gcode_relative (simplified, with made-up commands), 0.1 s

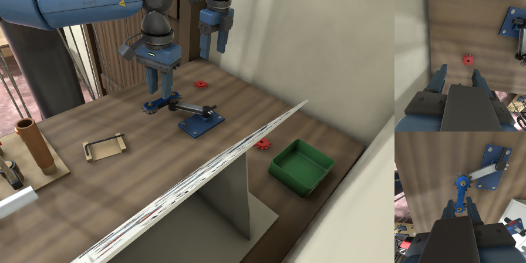R 368 130 916, 0 0 -100, 94 33 0, 30. L 319 371 936, 0 0 -100, 0 -100 0, 62. Base. Camera 808 -184 1276, -51 53 -68, 68 73 6

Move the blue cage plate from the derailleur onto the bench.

T1 G91 G1 X0.0 Y1.7 Z-3.8 A-0.1 B0.0 C-3.8 S30.1
